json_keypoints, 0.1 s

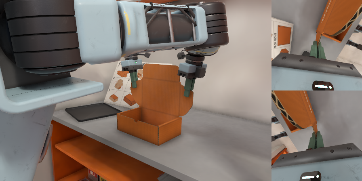R 643 -97 180, 1 18 -98, 100 -8 0, 3. L 630 190 180, 2 -19 -98, -98 -20 2, 3. Base. Camera -78 -561 361, 67 71 -20, 73 -69 -1
{"right": {"points": [642.0, -118.4, 298.1, 631.8, -96.3, 180.1, 654.5, -98.1, 180.0]}, "left": {"points": [628.0, 212.2, 297.7, 618.8, 187.4, 180.1, 641.2, 192.0, 179.6]}, "base": [0.0, 0.0, 0.000]}

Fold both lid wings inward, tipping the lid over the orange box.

{"right": {"points": [642.2, -118.6, 298.0, 633.3, -96.5, 180.0, 653.7, -98.1, 179.9]}, "left": {"points": [627.7, 212.4, 297.8, 620.0, 187.8, 180.2, 639.7, 191.9, 179.8]}, "base": [-0.1, 0.0, 0.000]}
